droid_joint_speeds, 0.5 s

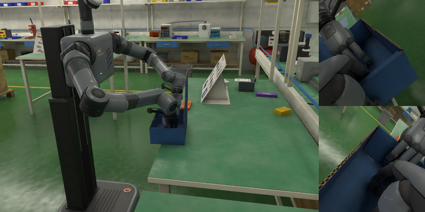R joints 37 55 -60 112 82 -52 -40, 461 -74 799, 0 0 -100, -2 100 0, 51, tips 17 14 124, 27 81 125, 6 81 124, -16 81 121. L joints 42 58 -63 113 85 -49 -38, 465 71 816, 1 -1 -100, 0 100 -1, 19, tips 17 -31 122, 25 -67 124, 6 -67 124, -14 -65 121. Torso joints 660. Base. Camera 667 -1319 1413, -18 92 -35, 98 19 -2

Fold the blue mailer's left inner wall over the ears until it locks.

[0.00, 0.00, 0.00, 0.00, 0.00, 0.00, 0.00, 0.49, 0.001, -0.003, 0.000, 0.000, 0.000, 0.000, 0.000, 0.000, 0.000, 0.000, 0.000, 0.000, 0.00, 0.00, 0.00, 0.00, 0.00, 0.00, 0.00, 0.99, 0.000, 0.000, 0.000, 0.000, 0.000, 0.000, 0.000, 0.000, 0.000, 0.000, 0.000, 0.000, 0.000, 0.000, 0.000, 0.000]
